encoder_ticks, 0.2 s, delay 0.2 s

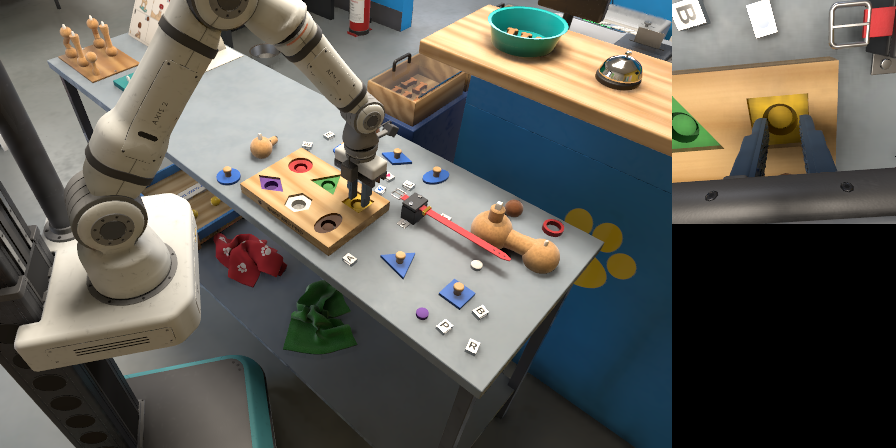R joints -16 33 111 0 36 -17, 539 133 47, 0 0 -100, 54 -84 0, 27. Torso joints 502. Base. Camera 297 -693 814, 16 69 -70, 98 -22 0
1871,2421,3315,2046,2453,1851,27,502,0,0,2048

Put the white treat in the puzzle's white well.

1967,2419,3286,2046,2486,1756,27,502,0,0,2048
